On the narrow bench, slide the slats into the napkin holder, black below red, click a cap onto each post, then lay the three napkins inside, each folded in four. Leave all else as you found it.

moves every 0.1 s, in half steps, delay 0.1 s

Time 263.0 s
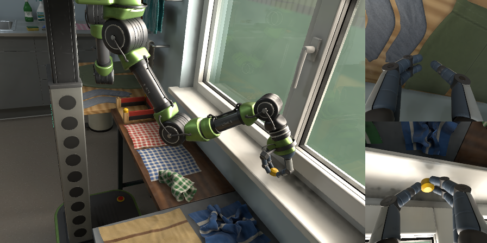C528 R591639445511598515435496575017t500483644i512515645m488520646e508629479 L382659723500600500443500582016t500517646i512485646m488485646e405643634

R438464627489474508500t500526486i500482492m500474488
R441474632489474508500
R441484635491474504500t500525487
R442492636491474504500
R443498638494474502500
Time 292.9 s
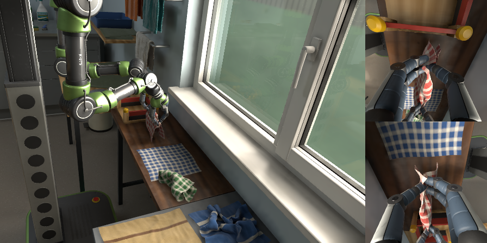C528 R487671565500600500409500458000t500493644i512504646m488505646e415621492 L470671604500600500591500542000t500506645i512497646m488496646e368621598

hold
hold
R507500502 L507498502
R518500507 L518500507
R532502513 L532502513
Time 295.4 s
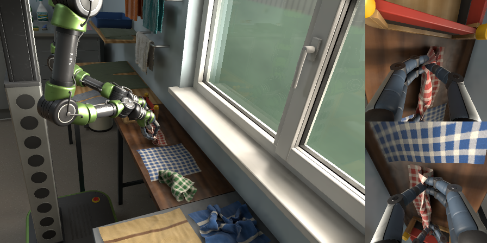C528 R481690560534592520416539462000t500493644i512504646m488505646e404617474 L464689598526590534584461538000t500506645i512496646m488496647e359620603

R457532480512500479500 L457530480514496479500
R465526484510500483500 L465526484512498483500
R473518488508500487500 L473520488509498488500
R484510492506500491500 L482512493
L490506497502498496500
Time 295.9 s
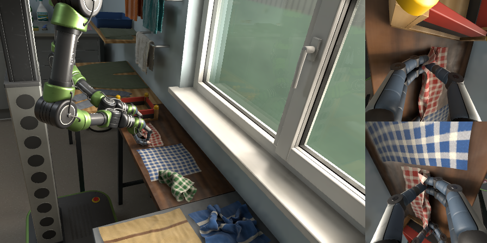C528 R474695556545586526422552465000t500493644i512504646m488505646e406615467 L457694595536583543578448535000t500506645i512496646m488496647e358619607

hold
L498500501502500499500
L498500501
hold
Ri500477487 Lt500471480i500522487
Rt500520488i500485491m500484491 Lt500479487i500514492m500516490
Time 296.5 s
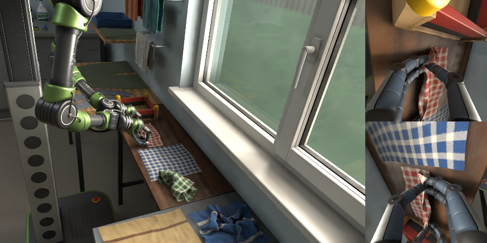C528 R473695556546585527423553465000t500493644i512504646m488505646e407614466 L457695595537582543577447535000t500506645i512496646m488496647e359619607

Rt500503497i500500498m500499498 Lt500497497i500499498m500500497
Rt500490501i500511500m500510500 L498498501t500511501i500488501m500489500
Rt500488502i500513501m500512501 Lt500513501i500487501m500487500
Rt500487502i500513501m500512501 Lt500515502i500487502m500487501
Rt500495501i500506501m500506501 Lt500506501i500494501m500494501
Ri500501500m500502500 Lt500501500i500498500m500499500
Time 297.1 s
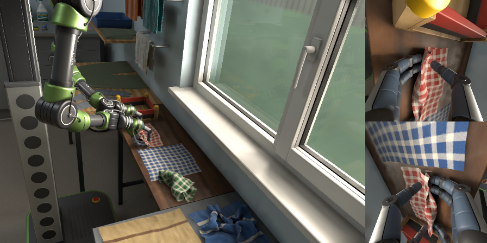C528 R474695556546585527423553465018t500481646i512517646m488517646e407614466 L456695595537582543577447535019t500519645i512483647m488483646e359619607

Li500501500m500501500
R498498501m500499500
hold
R497496500 L499498498
L496496498
R493496498 L492496496
R489498496 L489498496
R481498492 L482498493
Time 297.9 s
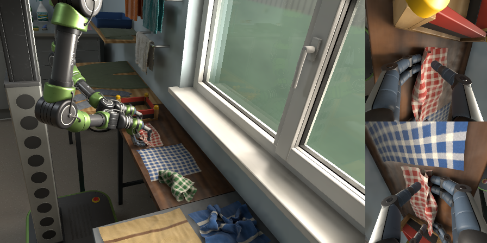C528 R473695556546585527423553465018t500482646i512517646m488517647e407614465 L456694595537582543577447535019t500518645i512483647m488483646e358619608

R476498488 L477498490
R470498487 L470498487
R466498485 L466498485
R464500485 L466498485
R464500485 L465500486
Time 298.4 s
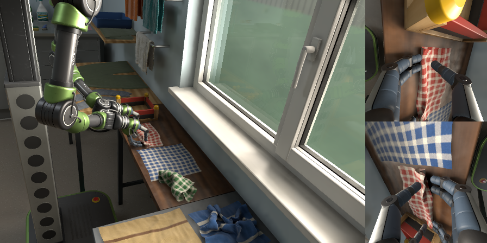C528 R469695554546585527423553465018t500482646i512517646m488517647e409613461 L452694593537582543577447535019t500518645i512483647m488483646e357619610

R468498487 L466500485
R470498487 L469498486
R476496488 L473496488
R480496490 L478496491
hold
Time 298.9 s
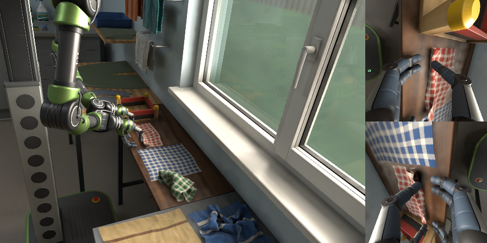C528 R463694551546585527423553465018t500482646i512517646m488517647e415612457 L446694590537582544577447535019t500518645i512483647m488483646e357618613

hold
R497500500
R497500500
hold
hold
R503490500496500505500t500496500i500504500m500505500 L503490500496500505500t500504500i500495500m500496500
